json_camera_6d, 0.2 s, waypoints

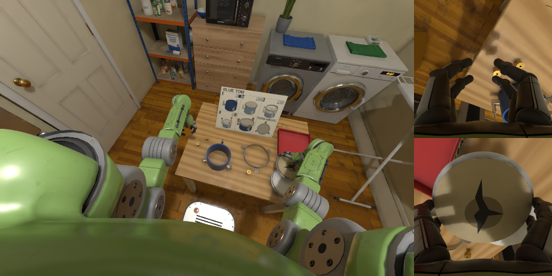R 506 178 838, -1 51 86, 35 81 -47, 126, tips 19 -89 137, 18 89 137, -18 89 137, -18 -88 137. L -126 -46 904, 0 51 86, 96 -23 13, 37, tips 19 27 146, 18 -27 147, -18 -27 146, -18 27 147. Base. Camera 1624, 0 -51 -86
{"right": {"position": [0.506, 0.178, 0.838], "rotation": [0.937, -0.296, 0.186, 0.350, 0.808, -0.474], "gripper": 0.126, "thumb": [0.019, -0.089, 0.137], "index": [0.018, 0.089, 0.137], "middle": [-0.018, 0.089, 0.137], "ring": [-0.018, -0.088, 0.137]}, "left": {"position": [-0.126, -0.046, 0.904], "rotation": [-0.264, -0.829, 0.493, 0.965, -0.228, 0.133], "gripper": 0.037, "thumb": [0.019, 0.027, 0.146], "index": [0.018, -0.027, 0.147], "middle": [-0.018, -0.027, 0.146], "ring": [-0.018, 0.027, 0.147]}, "base": [0.000, 0.000, 0.000]}

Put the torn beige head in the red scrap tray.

{"right": {"position": [0.526, 0.183, 0.840], "rotation": [0.934, -0.309, 0.180, 0.357, 0.805, -0.473], "gripper": 0.126, "thumb": [0.018, -0.070, 0.145], "index": [0.018, 0.058, 0.148], "middle": [-0.018, 0.058, 0.148], "ring": [-0.017, -0.056, 0.148]}, "left": {"position": [-0.126, -0.046, 0.904], "rotation": [-0.264, -0.829, 0.494, 0.965, -0.228, 0.132], "gripper": 0.037, "thumb": [0.019, 0.027, 0.146], "index": [0.018, -0.026, 0.146], "middle": [-0.018, -0.027, 0.146], "ring": [-0.018, 0.026, 0.147]}, "base": [0.000, 0.000, 0.000]}
